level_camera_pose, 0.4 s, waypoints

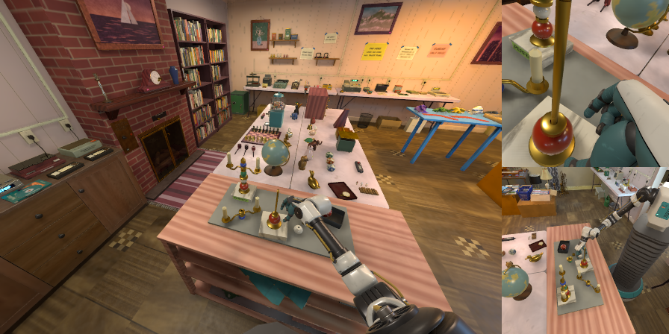R 157 656 528, -40 91 -1, -3 0 100, 37, tips 15 11 124, 15 82 125, 6 44 74, -10 40 65, -22 40 58. Base. Camera 1556, 0 58 81, 100 0 0
R539664382460591499497500600037t500500500i500500500m500500500r500500500l500500500 B500500500

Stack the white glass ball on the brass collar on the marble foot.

R565675375459591502507500600039t500498500i500502500r500500499l500499501
